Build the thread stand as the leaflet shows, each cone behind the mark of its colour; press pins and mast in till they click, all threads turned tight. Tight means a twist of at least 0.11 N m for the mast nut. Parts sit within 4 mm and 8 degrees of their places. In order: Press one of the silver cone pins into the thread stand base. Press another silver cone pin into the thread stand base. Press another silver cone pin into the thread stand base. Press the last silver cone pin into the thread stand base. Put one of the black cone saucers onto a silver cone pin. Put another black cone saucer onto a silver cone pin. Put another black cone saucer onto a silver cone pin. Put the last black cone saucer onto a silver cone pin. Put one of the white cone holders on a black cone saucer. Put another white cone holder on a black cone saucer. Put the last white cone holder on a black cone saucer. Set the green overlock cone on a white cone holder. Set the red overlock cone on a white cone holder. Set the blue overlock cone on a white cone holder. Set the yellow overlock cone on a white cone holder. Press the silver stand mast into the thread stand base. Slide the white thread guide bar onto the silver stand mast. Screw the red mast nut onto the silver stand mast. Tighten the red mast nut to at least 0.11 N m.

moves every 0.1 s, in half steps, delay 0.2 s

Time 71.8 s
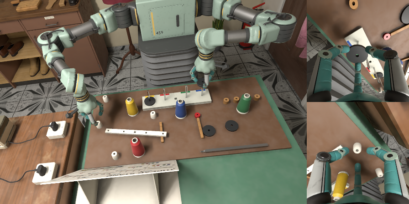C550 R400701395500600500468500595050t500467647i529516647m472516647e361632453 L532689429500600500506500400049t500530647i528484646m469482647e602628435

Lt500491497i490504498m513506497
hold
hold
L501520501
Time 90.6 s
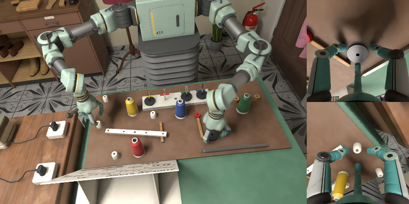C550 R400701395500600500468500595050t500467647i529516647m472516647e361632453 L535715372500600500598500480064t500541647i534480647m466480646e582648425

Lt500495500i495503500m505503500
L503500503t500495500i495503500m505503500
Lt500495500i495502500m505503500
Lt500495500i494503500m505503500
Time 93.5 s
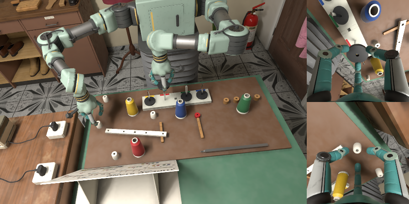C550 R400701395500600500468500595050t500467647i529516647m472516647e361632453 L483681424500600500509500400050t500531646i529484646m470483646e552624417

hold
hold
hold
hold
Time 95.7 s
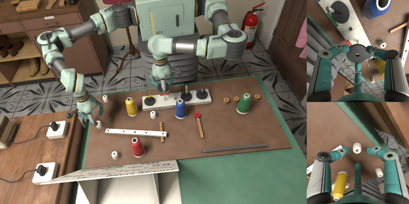C550 R400701395500600500468500595050t500467647i529516647m472516647e361632453 L484689426500600501506501400050t500531646i529484646m470483646e554629417

hold
hold
hold
R504522501t500505500i496498500m504498500 L503520503
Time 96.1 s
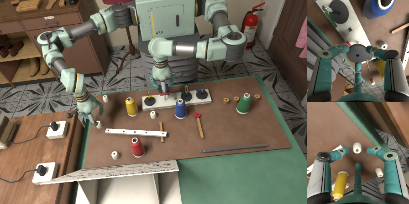C550 R400701395500600500468500595050t500467647i529516647m472516647e361632453 L484691426500600501506501400050t500531646i529484646m470483646e554631417

R507548501t500504499i497498499m504498499 L503544503
R507564501t500507498i492495498m508495498 L503566503
R504558501t500505500i496498500m504498500 L501572501
R501536501m503498501 L503568503
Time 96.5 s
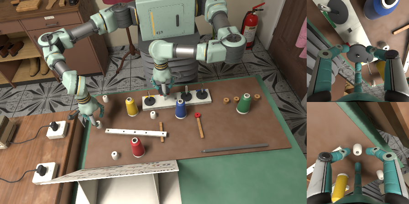C550 R401706395500600500468500595043t500471646i526515646m475514646e362633452 L484696426500600501506501400050t500531646i529484646m470483646e554633417

R501518501t500503501i498499501m502499501 L501558504
Rt500505500i497498500m504498500 L501544504
Rt500505500i496498500m505498500 L501532504t500494498i492504498m510505497
Rt500505500i496498500m504498500 L501518501t500498499i497501499m503502499
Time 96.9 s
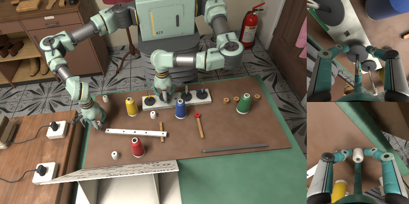C550 R401712394500600500468500595033t500476647i522513646m479512647e362637451 L484707426500600501506501400050t500531646i529484646m470483646e554641417

Rt500505500i496498500m504497500 L501502501t500501500i501500500m499500500
Rt500501500i500499500m501499500 L501478501t500502500i502499500m498499500
R501498504t500503498i496497498m505497497 L501456499t500503500i503498500m497498500
Rt500507497i492495496m509495495 L498442479t500504500i503498500m497498500
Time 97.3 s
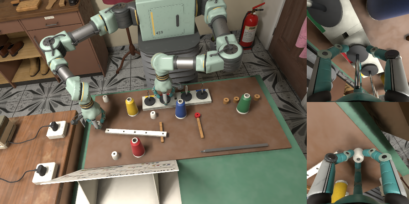C550 R401712394500600500468500595025t500481647i519511647m483510647e362637451 L484710426500600501506501400053t500532646i530483646m468483647e554644418

R501494504t500509496i489494495m511493494 L495438453t500510500i507496500m494496500
R503474503m510494495 L492438422i506496500
R509448506500502500500 L491438398t500495500i496502500m505502500
R528418514500506500500 L488440384t500495500i496502500m505502500
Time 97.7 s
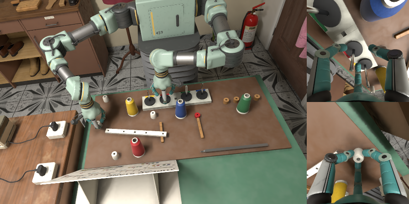C550 R401712395500600500468500595023t500481646i518510646m484510646e362637451 L484702421500600500506500400065t500540646i535480646m464480647e554638417

R551398525500510500500 L488442378497500500500t500495500i496502500
R577396539500512500500 L486444380t500497500i496502500m504503500
R594404547500514500500e518458476 L488446378i496502499m503502499
R606420554501514499500 L488450381t500494499i492504498m508505498
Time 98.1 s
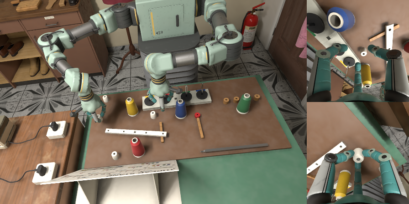C550 R406699397500600499472501596023t500482646i518510646m484510646e362633452 L481692401500600501506501400058t500536646i532482647m468481647e551629417

R612430557501514499500 L488456387t500499500i499501500m502501500
R618440560501512499500 L491462410t500496499i495502499m505503499
R621448563500512500500 L494472435t500502501i502499501m498499501
R622456564501512501500 L498484467
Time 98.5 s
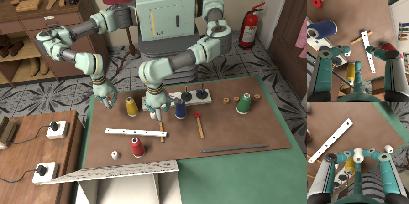C550 R423686405501600499480501598023t500482646i518510646m484510646e365626448 L478684381500600500506500400047t500532646i527485646m473485646e541623417

R626464566501512501500 L501492487
R626470566501512499500
R626478566501512499500
R621490563501512499500
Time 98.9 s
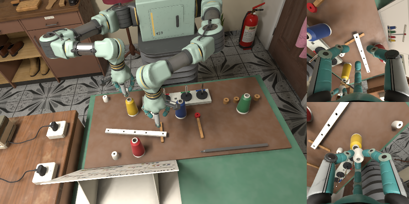C550 R444679416500600499487501599023t500482646i518510646m484510646e375623436 L478682375500600500506500400049t500533647i528484646m472484646e534621418

R611502559
R585514545500506500500
R555518529
R526514514
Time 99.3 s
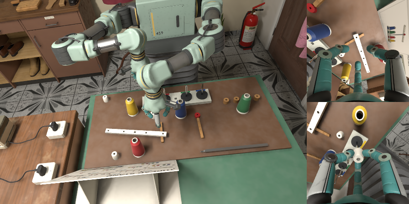C550 R464678426500600500493500600023t500482646i518510646m484510646e393622423 L478682374500600500506500400050t500533647i528484646m472484646e534621419

hold
hold
hold
R503498503
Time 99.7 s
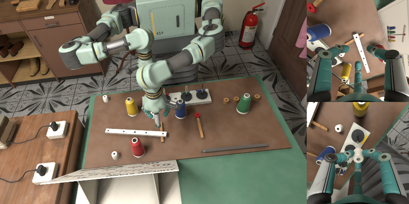C550 R469680428500600499494501600023t500482646i518510646m484510646e400625419 L478682375500600500506500400050t500533647i528484646m472484646e534621419

hold
hold
hold
R501498504
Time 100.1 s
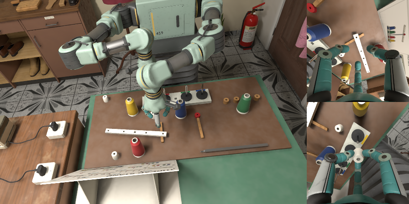C550 R469680428500600500494500600023t500482646i518510646m484510646e400625419 L478682375500600500506500400050t500533647i528484646m472484646e534621419

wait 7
Ri490493495m510495496
R501498501
R494500494
R484504487
R479506482
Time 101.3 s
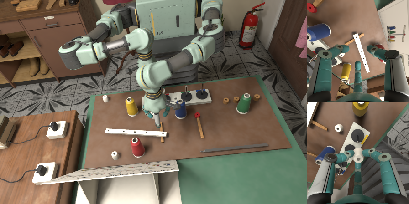C550 R469681428500600500494500600023t500482646i518510646m484510646e400625419 L478682375500600500506500400050t500533647i528484646m472484646e534621419

R477506483
R486510489
R493518496
R500524500
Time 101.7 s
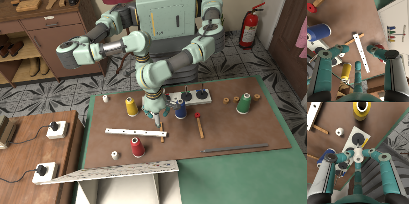C550 R466682425500600500494500600023t500482646i518510646m484510646e396625420 L478682375500600500506500400050t500533647i528484646m472484646e534621419

R503526503
R503524503
R503522503
R501516501
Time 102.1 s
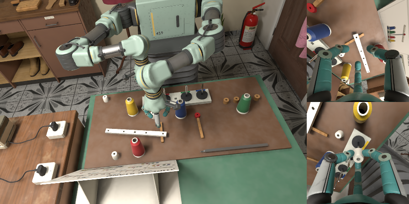C550 R464686425500600500494500600023t500482646i518510646m484510646e395628421 L478682375500600500506500400050t500533647i528484646m472484646e534621419

hold
hold
hold
R503518503
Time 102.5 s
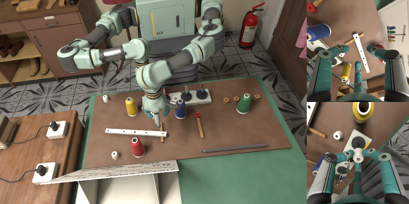C550 R465689425500600500494500600023t500482646i518510646m484510646e395630421 L478682375500600500506500400050t500533647i528484646m472484646e534621419

R503538503
R501556504i489495495m509494496
R500558503
R501554501
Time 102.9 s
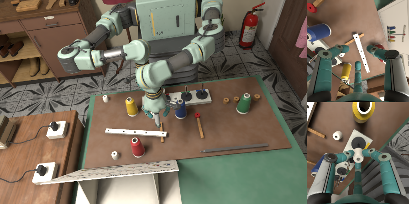C550 R465692425500600500494500600023t500482646i518510646m484510646e395632421 L478681375500600499506499400050t500533647i528484646m472484646e534621419

R501548501
R503540503
R501534504t500506497i493495496m508496496
Rt500502499i497498499m503499499
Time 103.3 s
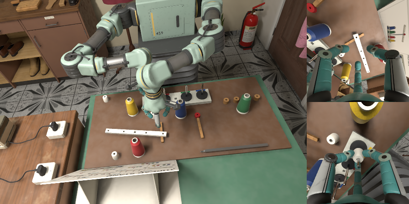C550 R465701425500600500494500600023t500482646i517511646m483510647e395639421 L478682375500600500506500400050t500533647i528484646m472484646e534621419

R501504501t500499500i501500500m499500500
R501478501t500498500i502501500m498501500
R501454501t500497500i503502500m497502500
R501418501t500496500i503502500m496502500
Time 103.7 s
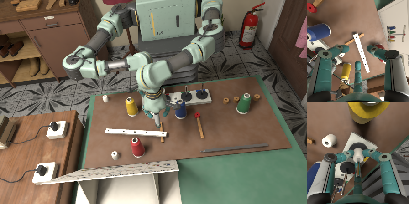C550 R465706425500600500494500600025t500481646i518511646m483510647e395642421 L478682375500600500506500400050t500533647i528484646m472484646e534621419

R494394503t500491500i506504500m493504500
R472392500i505502500
R442410499t500496500i502501500m497502500
R407444498t500495500i504502500m495503500
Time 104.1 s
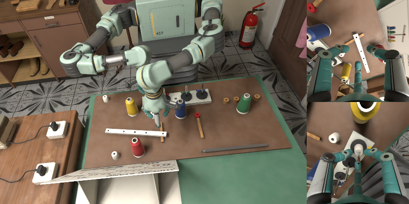C550 R464695424500600499494501600035t500475647i522514646m478512647e395635421 L478682374500600500506500400050t500533647i528484646m472484646e534621419

R384474501
R370502507m497502500
R369520514
R371532522501500501500
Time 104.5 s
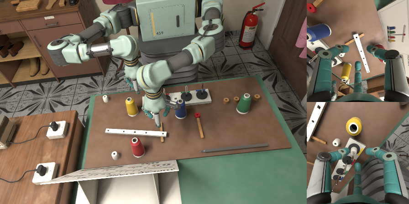C550 R451684424500600499494501600047t500468646i527516646m472516647e381627430 L478682375500600500506500400050t500533647i528484646m472484646e534621419

R376540529
R379546535
R381548540
R389548545
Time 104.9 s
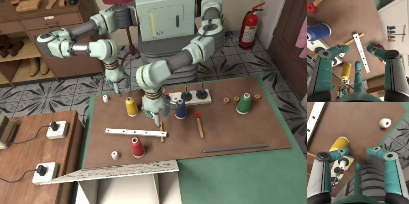C550 R429689427501600500494500600050t500467646i528517646m471517647e363629451 L478682375500600499506499400050t500533647i528484646m472484646e534621418

R399548546
R421538537
R446528529
hold
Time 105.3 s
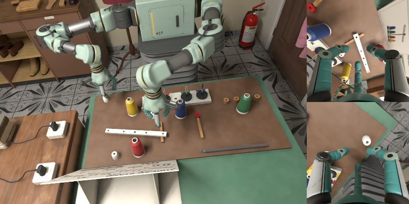C550 R409697434500600500494500600050t500467646i528517646m471517647e352634474 L478682375500600499506500400050t500533647i528484646m472484646e534621418

R494502506
hold
hold
hold
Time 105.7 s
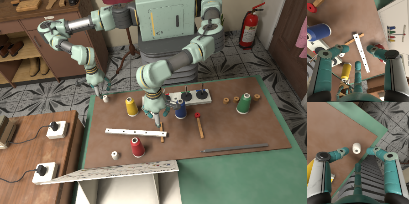C550 R402701437500600500494500600050t500467646i528517646m471517647e349634483 L478682375500600500506500400050t500533647i528484646m472484646e534621418

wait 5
R501496501
hold
hold
R504522501t500505500i497498500m504497500
R507548499
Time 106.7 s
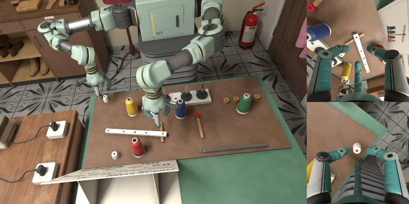C550 R402701437500600500494500600050t500467646i528517646m471517647e350634483 L478682375500600500506500400050t500533647i528484646m472484646e534621418

R507564499i497498500
R506558500t500503499i496497499m505498498
R503538503t500503500i498499500m503499500
R501518504t500504500i497498500m504498500
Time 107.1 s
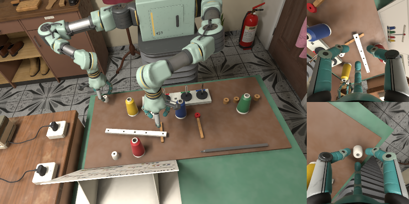C550 R403709436500600500494500600041t500472646i525515646m475514647e350636481 L478682375500600500506500400050t500533647i528484646m472484646e534621418

Rt500504501i497499501
R501498501t500504500i497498500m504498500
Rt500505500i497498500m504498500
Rt500505500i496498500m504498500
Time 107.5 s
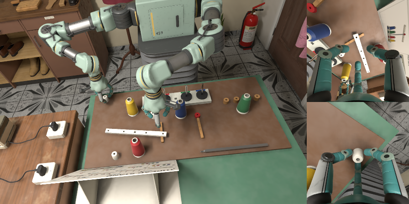C550 R403713437500600500494500600033t500476647i522513646m479512646e350637480 L478682375500600500506500400050t500533647i528484646m472484646e534621418

Rt500505500i496498500m504498500
Rt500502500i496498500m504497500
Rt500502499i497498499m503498499
R503494503t500506497i493496496m507495496
R506478500t500509495i489494494m511493493
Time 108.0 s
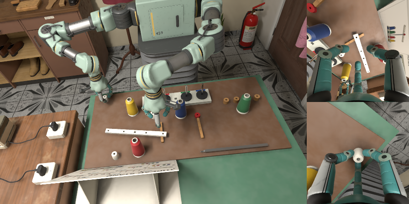C550 R403712436500600500494500600025t500481647i519511647m483510647e350637480 L478682375500600500506500400050t500533647i528484646m472484646e534621418

R516458498t500509496i490494495m511494494
R541436490e508484460
R569424484t500508497e519478426
R596424477
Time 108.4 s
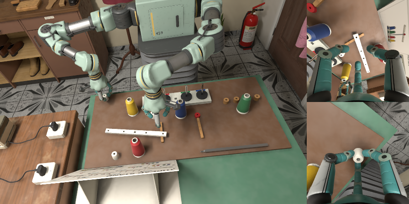C550 R404709436500600500494500600022t500482646i518510646m484509646e350636479 L478682375500600500506500400050t500533647i528484646m472484646e534621418

R612430475
R620436475
R623440478
R626446484
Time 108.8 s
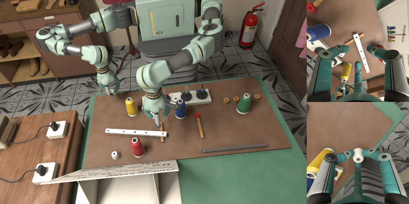C550 R420697432500600500494500600023t500482646i518510646m484509646e355633464 L478682374500600500506500400050t500533647i528484646m472484646e534621418

R627450485
R629454489
R631456492e617472393
R632460498e627476403
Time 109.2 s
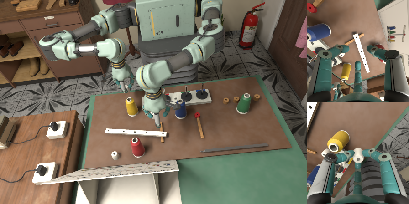C550 R441688428500600500494500600023t500482646i518510646m484509646e370629442 L478682375500600500506500400050t500533647i528484646m472484646e534621418

R633462502e629476414
R634466506
R633472508
R627480510
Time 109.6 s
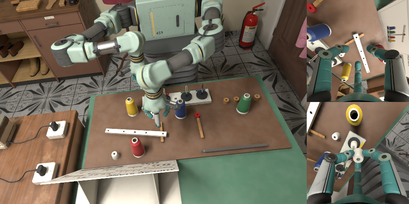C550 R463681427500600500494500600023t500482646i518510646m484509646e391624424 L478682374500600500506500400050t500533647i528484646m472484646e534621418

R615490515
R586504515
R555512512
R525510505
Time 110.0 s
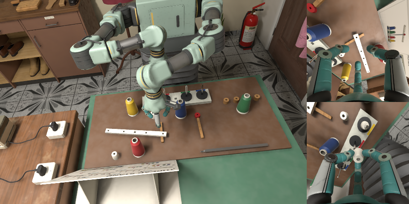C550 R484679429499600500494500600023t500482646i518510646m484509646e414622414 L478682375500600500506500400050t500533647i528484646m472484646e534621419

R509504503
hold
R500498503499500499500
hold
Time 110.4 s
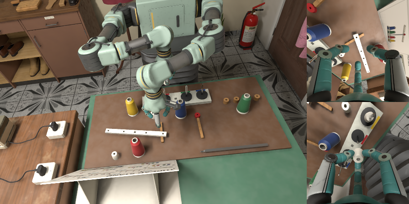C550 R489680429500600500494500600023t500482646i518510646m484509646e422624412 L478682375500600500506500400050t500533647i528484646m472484646e534621419

hold
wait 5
R493502496
R484504487
R477506483
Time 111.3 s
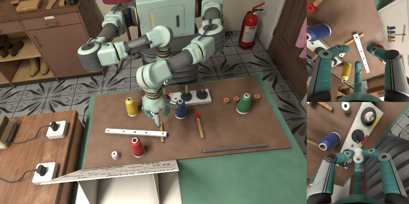C550 R488680429501600500494500600023t500482646i518510646m484509646e421624412 L478682375500600500506500400050t500533647i528484646m472484646e534621419

R479506485
R486512492
R494520497
R501526501
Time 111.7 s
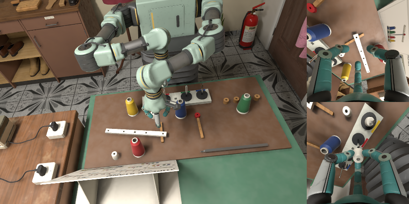C550 R485681427501600500494500600023t500482646i518510646m484509646e417624412 L478682375500600500506500400050t500533647i528484646m472484646e534621419

R503526503
R503524503
R500522503
R501516501
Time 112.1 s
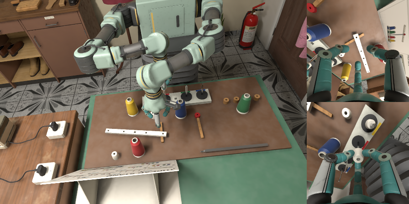C550 R484686426501600500494500600023t500482646i518510646m484509646e416627412 L478682375500600500506500400050t500533647i528484646m472484646e534621419

hold
R503500503
hold
hold
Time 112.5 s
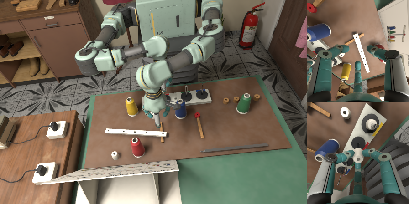C550 R484689426501600500494500600022t500482646i518510646m484510646e416629412 L478682375500600500506500400050t500533647i528484646m472484646e534621419

R503518503 L528498505
R501540501 L557498508
R501558501 L592498509
R504558501 L609496509
R503552503 L603496509
